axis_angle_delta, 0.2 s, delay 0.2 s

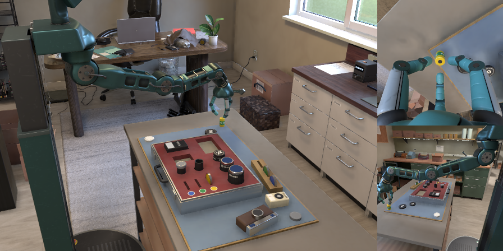R 717 142 81, 0 0 -100, -88 -48 0, 39, tips 0 -28 152, 24 14 152, -24 14 152. Base. Camera 15 -1437 885, 28 85 -45, 95 -32 -1

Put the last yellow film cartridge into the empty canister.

position: 0.0 -0.1 -2.1; rotation: -0.56 -0.83 -0.06 0.6; gripper: 3.9; thumb: 0.0 -0.1 0.0; index: 0.0 0.0 0.0; middle: 0.0 0.0 0.0
base: 0.0 0.0 0.0
